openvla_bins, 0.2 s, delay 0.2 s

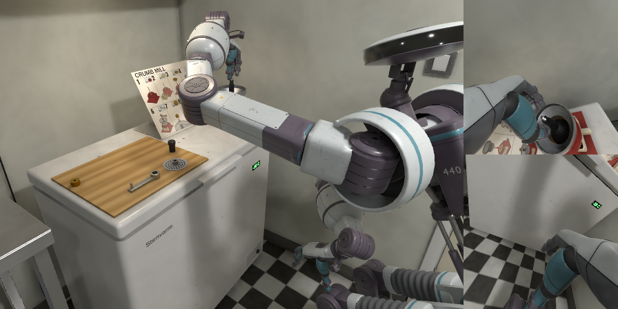R 285 430 1128, -1 88 47, -64 -37 68, 119, tips 21 -14 152, 30 130 154, 6 130 155. L 1 -360 1398, -1 87 50, -33 47 -82, 43, tips 22 -26 153, 34 -89 155, 9 -90 155. Base. Camera 1428, 1 -88 -47

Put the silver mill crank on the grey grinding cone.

128 128 128 128 128 128 255 128 128 128 128 128 128 128 128 128 114 123 95 128 148 139 94 128 128 128 128 128 128 128 128 128 128 128 128
